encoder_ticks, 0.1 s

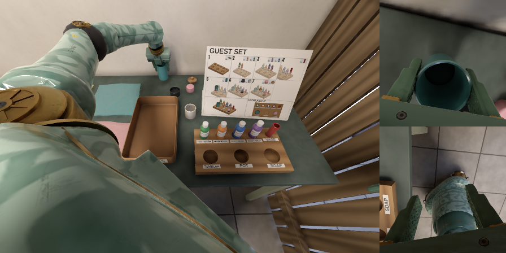R joints 109 55 -102 112 -117 104 -129, 448 -262 1009, -2 0 -100, -47 -88 1, 59. L joints 92 64 -102 53 108 -71 54, 547 633 916, 23 20 -95, 67 -74 1, 55. Torso joints 325. Base. Head 42 55. Camera 125 49 1350, 43 39 -82, 67 -74 0
3287,2678,890,3321,717,3233,581,59,3099,2771,887,2651,3277,1240,2668,55,325,0,0,2048,2525,2671

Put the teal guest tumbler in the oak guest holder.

3287,2678,890,3320,717,3233,581,59,3154,2814,895,2731,3268,1167,2727,51,325,0,0,2048,2525,2671
